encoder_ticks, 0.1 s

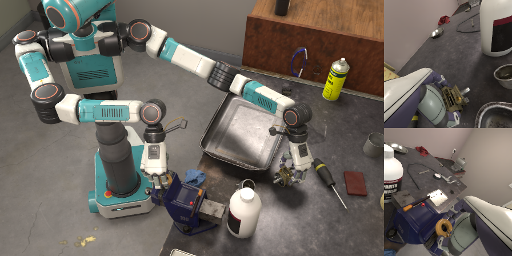R joints 98 -11 -89 65 -123 88 -87, 582 208 157, 2 10 -99, 97 -25 0, 36, tips 15 19 122, 24 70 123, 6 69 123, -9 31 75, -17 31 66. L joints 58 57 -19 41 63 -74 -13, 562 633 45, -9 -21 -97, -96 -25 14, 51, tips 15 -13 122, 24 -81 123, 6 -77 123, -8 -30 75, -17 -31 65. Torso joints 408. Camera 1267 183 1174, -65 11 -75, 17 98 -1
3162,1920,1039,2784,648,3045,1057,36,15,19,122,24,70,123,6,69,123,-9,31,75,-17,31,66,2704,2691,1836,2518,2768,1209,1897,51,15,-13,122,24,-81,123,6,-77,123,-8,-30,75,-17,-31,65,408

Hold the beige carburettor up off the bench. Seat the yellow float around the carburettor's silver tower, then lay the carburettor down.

3162,1920,1039,2785,648,3045,1057,21,16,34,119,23,61,122,6,61,121,-9,30,72,-15,31,62,2703,2691,1837,2519,2768,1209,1898,36,16,-32,118,23,-70,122,6,-67,121,-8,-30,71,-16,-30,61,408
